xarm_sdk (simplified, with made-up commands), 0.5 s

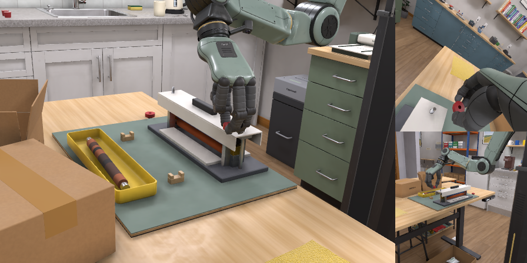R 494 319 141, 2 0 -100, -20 98 0, 20, tips 20 36 148, 31 76 150, 8 75 149, -14 50 69. Base. Camera 714 1079 421, -19 -91 -36, -98 18 5
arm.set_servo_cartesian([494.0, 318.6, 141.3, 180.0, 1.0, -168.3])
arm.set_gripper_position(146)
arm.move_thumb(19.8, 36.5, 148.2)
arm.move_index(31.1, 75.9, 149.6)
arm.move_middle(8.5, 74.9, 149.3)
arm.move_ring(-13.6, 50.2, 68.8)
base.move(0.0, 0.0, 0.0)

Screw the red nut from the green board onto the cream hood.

arm.set_servo_cartesian([452.8, 281.4, 166.7, 180.2, 0.2, -151.9])
arm.set_gripper_position(36)
arm.move_thumb(21.0, 53.3, 143.5)
arm.move_index(29.5, 66.4, 146.9)
arm.move_middle(8.1, 67.1, 146.4)
arm.move_ring(-13.6, 52.2, 67.8)
